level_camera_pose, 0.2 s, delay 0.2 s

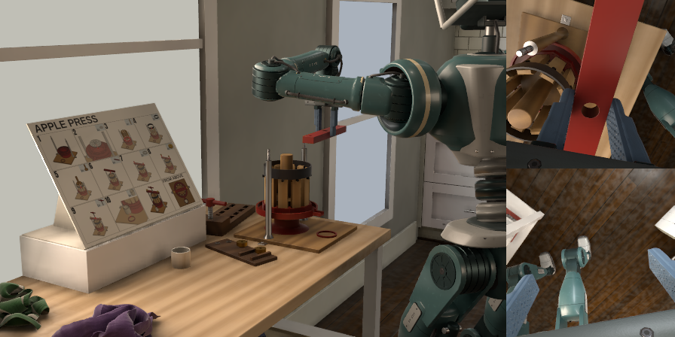R 707 326 2082, -1 100 0, 93 1 36, 110. L 203 315 1932, 0 100 0, 88 0 -48, 33. Base. Camera 601, 0 21 98, 100 0 0
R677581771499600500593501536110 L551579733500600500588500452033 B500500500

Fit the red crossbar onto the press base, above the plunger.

L551578733500600500588501452000 B464543486
